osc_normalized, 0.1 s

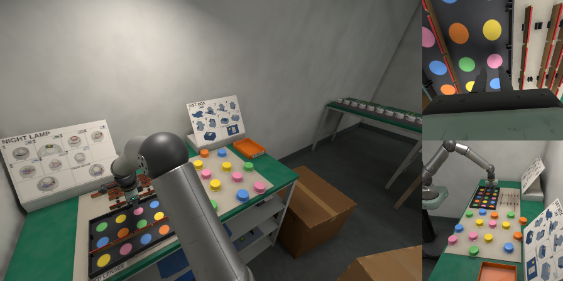R 611 128 79, 10 0 -100, 100 -1 10, 23. Base. Camera 9 103 708, 73 -45 -52, -52 -85 0

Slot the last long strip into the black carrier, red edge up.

[0.146, -0.002, 0.001, -0.004, -0.025, 0.000, 0.58, 0.000, 0.000, 0.000]
